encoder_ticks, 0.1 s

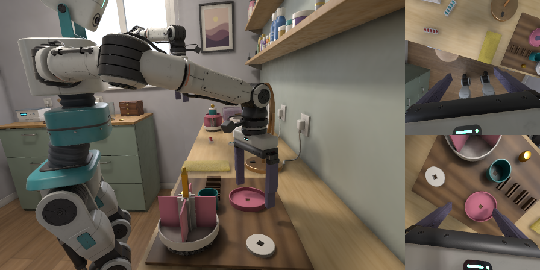R joints 85 58 -103 68 -86 74 6, 518 -468 59, 0 0 -100, -6 100 0, 124. L joints 124 6 -110 83 -54 81 -112, 440 -12 291, 0 0 -100, 0 -100 0, 128. Torso joints 374. Base. Camera 228 -921 361, 30 92 -25, 94 -33 -5
3019,2709,881,2818,1069,2887,2116,124,3456,2121,797,2992,1429,2969,770,128,374,0,0,2048

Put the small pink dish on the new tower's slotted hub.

3020,2708,881,2825,1067,2888,2124,124,3456,2122,797,2993,1429,2969,770,128,374,0,0,2048
